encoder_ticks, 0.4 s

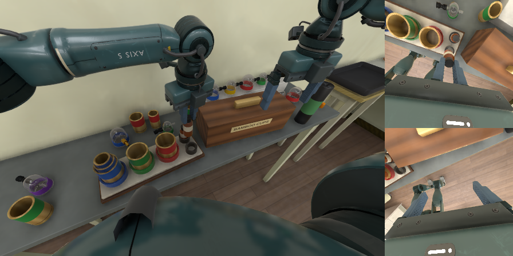R joints -15 113 27 120 -65 88 -141, 348 -339 252, 0 0 -100, -2 -100 0, 110. L joints 101 -2 -91 84 -85 91 -75, 416 -94 193, 10 4 -99, 33 -94 0, 20. Torso joints 416. Base. Camera 106 -22 493, 65 -18 -74, -26 -96 0
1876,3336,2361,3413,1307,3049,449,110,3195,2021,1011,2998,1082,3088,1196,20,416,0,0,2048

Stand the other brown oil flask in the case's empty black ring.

1877,3334,2360,3414,1307,3049,449,110,3140,2002,964,2996,1033,3034,1213,14,416,0,0,2048
